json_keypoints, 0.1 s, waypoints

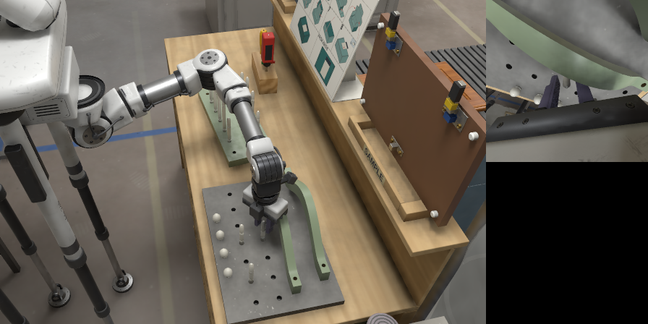R 655 -278 90, 0 0 -100, 62 -78 0, 28. Camera 448 -966 1079, 15 68 -72, 98 -21 0
{"arm": {"points": [654.5, -278.0, 209.9, 639.8, -259.2, 89.9, 669.5, -296.6, 89.9]}}

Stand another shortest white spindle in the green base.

{"arm": {"points": [655.0, -277.2, 195.3, 648.5, -269.4, 75.4, 660.9, -285.1, 75.3]}}
